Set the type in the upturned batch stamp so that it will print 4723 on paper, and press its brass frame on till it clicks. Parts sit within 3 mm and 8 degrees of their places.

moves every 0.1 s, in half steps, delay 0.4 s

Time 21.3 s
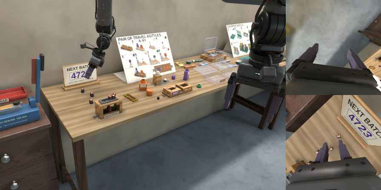C528 R428629534454589498495500600035e464499502 L572576371499600500415500553094e639478380

R499508498
R500502500
hold
hold
hold
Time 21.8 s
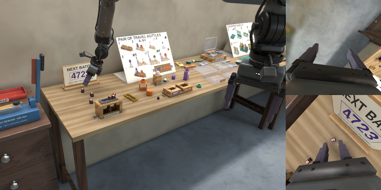C528 R425641538453588500500500600035e469513504 L572576371500600500415500553094e639478380

R489514498
R480530499
R480536499
R478530500
R481522500
R489514502
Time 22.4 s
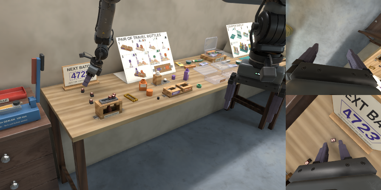C528 R424643538453588500500500600035e469514504 L572576371500600500415500553094e639478380

hold
R499502498
R499500498500502500465
hold
hold
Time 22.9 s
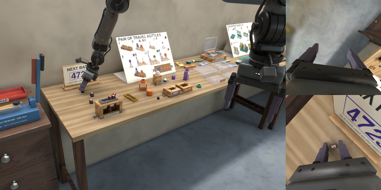C528 R419650538453588500500500600035e476524506 L572576371500600500415500553094e639478380

hold
hold
hold
hold
hold
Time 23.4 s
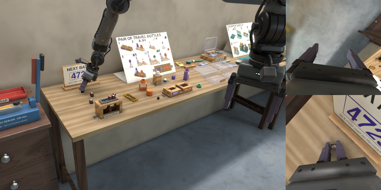C528 R419650538453589501501500600015e475524506 L572576371500600500415500553094e639478380

R504486495500498500500
R510470486500494500500
R521458467500490500500
R539452451501484497500
R555450431499478496500
R564452418501474497500
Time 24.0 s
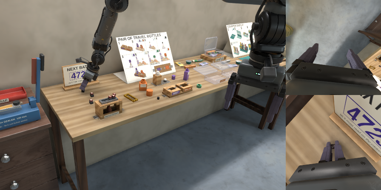C528 R420648537453588500500500600014e474522505 L572576371500600500415500553094e639478380

R568458413499472498500
R571462411499470498500
R571464411499470498500
R572468408499470498500
R568472410498472501500
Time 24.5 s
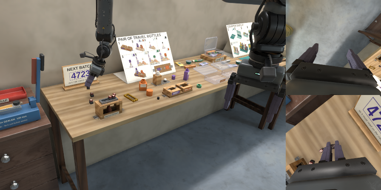C528 R435634517456589491479499598014e463499499 L572576371500600500415500553094e639478380

R565478417498474501500
R556486428498476501500
R546492442498480501500
R533500459498486501500
R521506474498492501500
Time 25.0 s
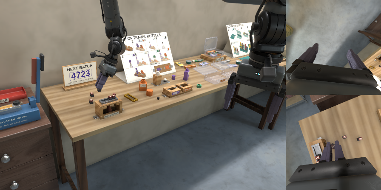C528 R454625493460589479453500588014e461490498 L572576371500600500415500553094e639478380

R510506486
R502504496500498500500
hold
hold
R500500500
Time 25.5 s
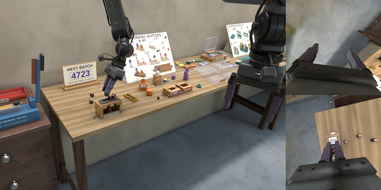C528 R463625482462588473443500582014e461492497 L572576371500600500415500553094e639478380

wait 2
R500506500
R500514500
R500516500
R500516500
R500516500
R500518500
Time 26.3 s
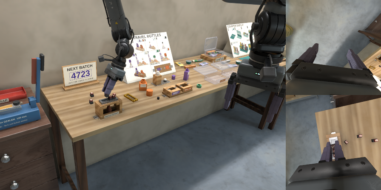C528 R462626482462588473443500582014e461493497 L572576371500600500415500553094e639478380

R500514500
R500510500
R500508500
hold
hold
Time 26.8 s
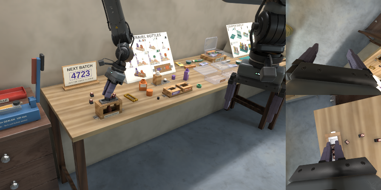C528 R462631482462588473443500582014e462497497 L572576371500600500415500553094e639478380

R500500500500500500521
hold
hold
hold
hold
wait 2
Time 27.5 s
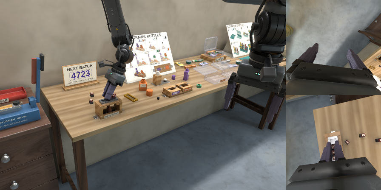C528 R462632482462588473443500582016e462498497 L572576371500600500415500553094e639478380

hold
R499484503502494499488
R498468504506488498500
R491466508513472498500
R488474508518456495500
R489484512521444496500
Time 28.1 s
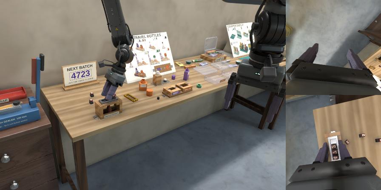C528 R463630482463589473441500581035e462496497 L572576371500600500415500553094e639478380

R485494514523434495500
R485504517522430493500
R484508515518428491500
R487514516513428491500
R485516517511428491500
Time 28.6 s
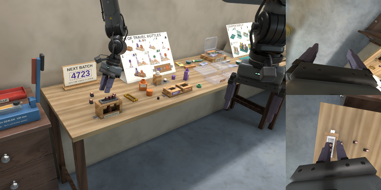C528 R460625485475593475416491553023e460486498 L572576371499600500415500553094e639478380

R485518517508426490500
R485520514503426491500
R487524516501426490500
R487526516498428489500
R487528516492430488500
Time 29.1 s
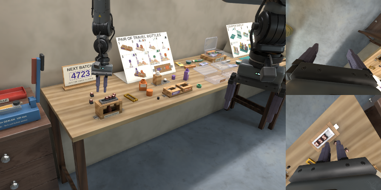C528 R456628490499598480401496485023e460484498 L572576371500600500415500553094e639478380

R487530516491432487500
R488528515491440489500
R489526509490452492500e510550486
R493524507493466493500
R497522502495478496500
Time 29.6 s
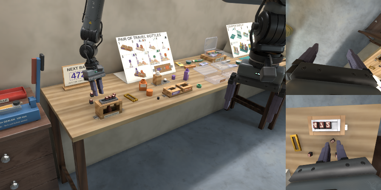C528 R451636495524596485439503421023e462496496 L572576371500600500415500553094e639478380

R498514504497490499500
hold
R498500501500500500500
hold
hold
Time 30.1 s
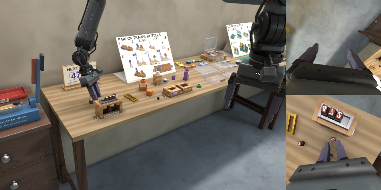C528 R450642496533593487464500407023e464506494 L572576371500600500415500553094e639478380

R509514496
R517530494
R523536492
R519532492
R511522495
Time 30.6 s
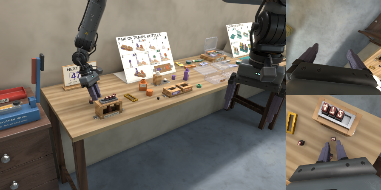C528 R450642497534593487465500406023e464507494 L572576371500600500415500553094e639478380

R508514497
R504506499
hold
R500500500
R499500498500500500477
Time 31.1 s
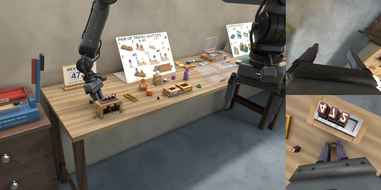C528 R454650495534593487465500406023e467515493 L572576371500600500415500553094e639478380

R500500500
hold
hold
hold
hold
hold
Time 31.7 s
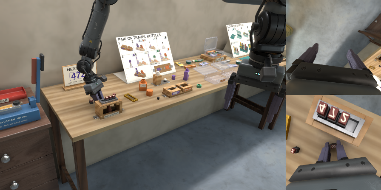C528 R455650495534593487465500406023e467515493 L572576371500600500415500553094e639478380

hold
R499492498503510501500
R499482498507522503500
R494468499510536508500
R496458498513550508500
R498452497513560508500
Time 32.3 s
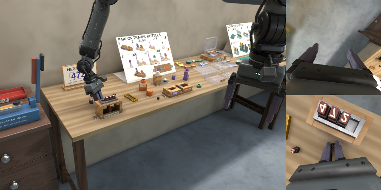C528 R455650495534593487465500406014e467515493 L572576371500600500415500553094e639478380

R499450496511566510500
R498450494508570509500
R500454493508572509500
R502456489505572508500
R504460488501572509500
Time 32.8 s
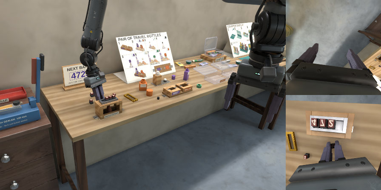C528 R454640494520597485427505432014e462497496 L572576371500600500415500553094e639478380

R504464488498572508500
R507466486495572508500
R510472482491570508500
R510478479490570507500
R514486477487570506500
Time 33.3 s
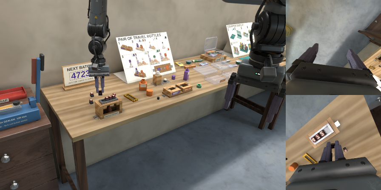C528 R454628492502599483401500488014e460484497 L572576371500600500415500553094e639478380

R514494474485566507500
R515504476484556505500
R515510479486544504500
R511518483492530503500
R507522488494518502500
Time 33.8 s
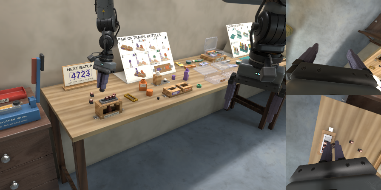C528 R457621486482596481416495554014e460479498 L572576371500600500415500553094e639478380

R504514495497508502500
R501506502500502500500
hold
hold
hold
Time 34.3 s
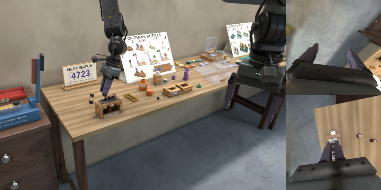C528 R460625481471593479442500581014e460485497 L572576371500600500415500553094e639478380

R498500497
R494500494
R492502495
R495504496
R496504498
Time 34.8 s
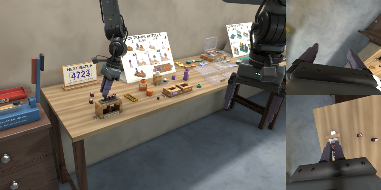C528 R460625481471593479443500582014e460486497 L572576371500600500415500553094e639478380

R497506499
R500512500
R500520500
R500520500
R500518500
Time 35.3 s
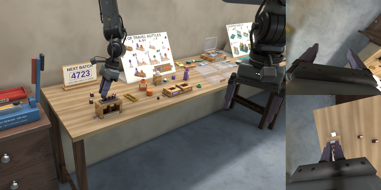C528 R459626480471593479443500582014e460486497 L572576371500600500415500553094e639478380

R500514500
R501514502
R501516502
hold
hold
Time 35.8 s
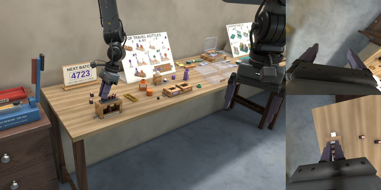C528 R459630480471593479443500582014e461490497 L572576371499600500415500553094e639478380

R500502500
R500492500
R499486498
R500490500
R501498502
R500504500
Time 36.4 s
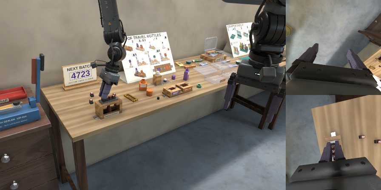C528 R459631480471593479443500582014e461491497 L572577371500600500415500553094e639478380

R500510500
R500514500
R500514500
R500512500
hold
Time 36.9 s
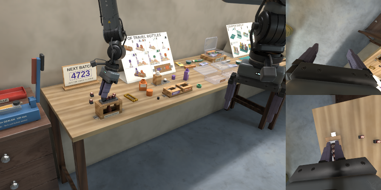C528 R459629480471593479443500582014e461489497 L572576371500600500415500553094e639478380

hold
R500500500500500500521
hold
hold
hold
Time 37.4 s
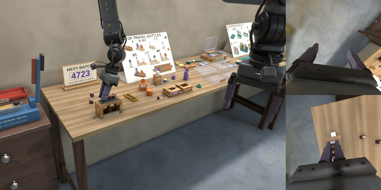C528 R459632480471593479442500582014e461492496 L572576371500600500415500553094e639478380

hold
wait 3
R506486506502506499520
R514472517501516497500
R524472537501534494500
R538480554505550492500
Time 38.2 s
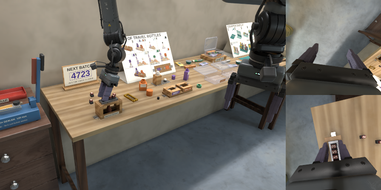C528 R459632480471593479442500582035e461492496 L572576371500600500415500553094e639478380

R548490567505560492500
R552498573504568495500
R555506577504570499500
R556512576506572501500
R556518576505572504500
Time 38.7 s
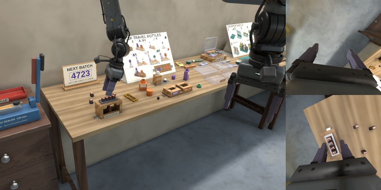C528 R464627488470595488464500593050e460487497 L572576371500600500415500553094e639478380

R553526575505570508500
R551536572505566511500e511562491
R549542564503560512500
R536546548503548512500
R527546537504534509500
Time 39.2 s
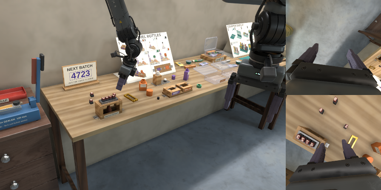C528 R479628508471595512530497595055e461492497 L572576371500600500415500553094e639478380

R515538519502518503500
R504526507501508502500
R498512501
hold
hold
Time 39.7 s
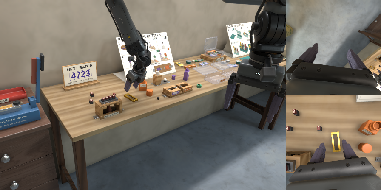C528 R491640524472591530572500569055e466510496 L572576371500600500415500553094e639478380

R497516502
R494534506
R495538508
R494536506
R493526504
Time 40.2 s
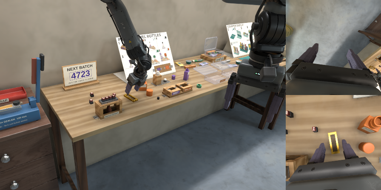C528 R492644525472591531575500566055e467513496 L572576371500600500415500553094e639478380

R497516502
R498508501
hold
hold
R500498500500500500460
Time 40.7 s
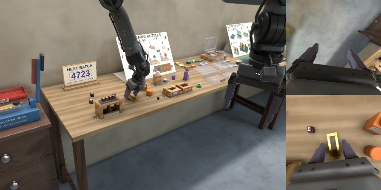C528 R490653527472591531575500567055e470520496 L572576371500600500415500553094e639478380

R500500500500498500460
R500500500500498500460
hold
hold
R500500500500502500460
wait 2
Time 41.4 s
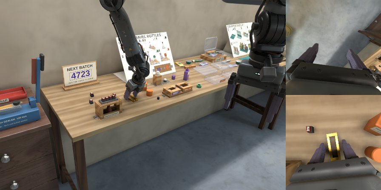C528 R490654527472591531574500567048e471521496 L572576371500600500415500553094e639478380

hold
hold
R499484498499496498500
R496464493499492498500
R483444478498478494500
R476432459496462491500
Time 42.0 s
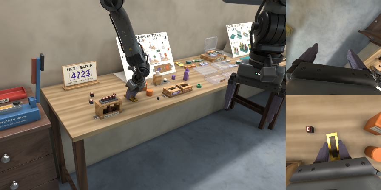C528 R490653527472591531575500567033e471521496 L572576371500600500415500553094e639478380

R465430442495448492500
R460438435495436492500
R457448430495432492500
R456456428495430496500
R458464427496430501500
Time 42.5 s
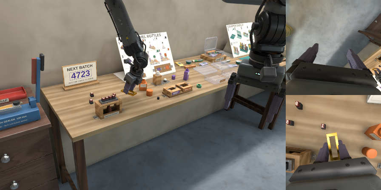C528 R486640520471593523558498581033e465509496 L572576371499600500415500553094e639478380

R459472429495430503500
R460478431494432506500
R460484435495436508500
R468494444497444509500
R472504454498456511500
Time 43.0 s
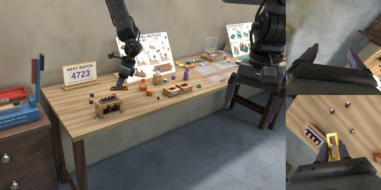C528 R474627501468595499497500600033e461492497 L572576371499600500415500553094e639478380

R482514469498470508500
R490518480499482506500
R497514492499492503500
R499506498
hold
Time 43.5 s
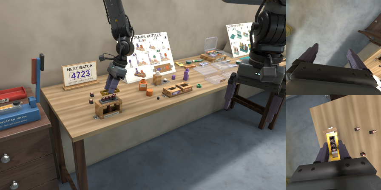C528 R465625485466592478448501585033e461489498 L572576371500600500415500553094e639478380

hold
hold
R500504500
R500508500500498500500
R500512500
R500514500
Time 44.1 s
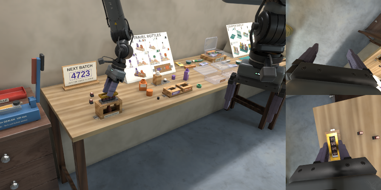C528 R464628484466591476443500582033e461492497 L572576371500600500415500553094e639478380

R500514500
R500512500
R500512500
R500510500
hold
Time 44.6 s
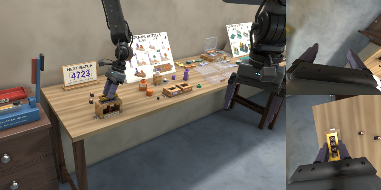C528 R464631484466591476442500581033e462495497 L572576371500600500415500553094e639478380

hold
R500508500
R500512500
R500518500
R500522500
R500524500
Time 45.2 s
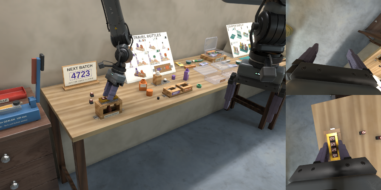C528 R464633484466591476442500581033e462497497 L572576371500600500415500553094e639478380

R500528500
R500528500
hold
R500518500
R500510500
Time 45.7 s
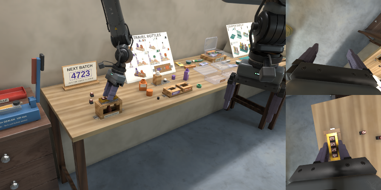C528 R464633484466591475442500582033e462498496 L571576371499600500415500553094e639478380

R500502500
R500496500
R500492500
R500490500
hold
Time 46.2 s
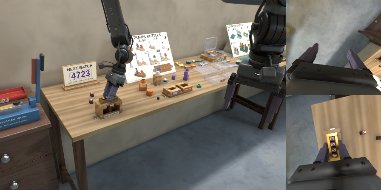C528 R464633484466591476442500582033e462498497 L572577371500600500415500553094e639478380

hold
hold
R498504501
R498510501500500500522
R500508500
hold
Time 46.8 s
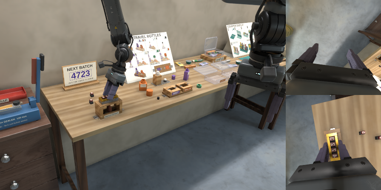C528 R464632484466591476442500581033e462496497 L572576371500600500415500553094e639478380

hold
hold
hold
R500498500
R500484500
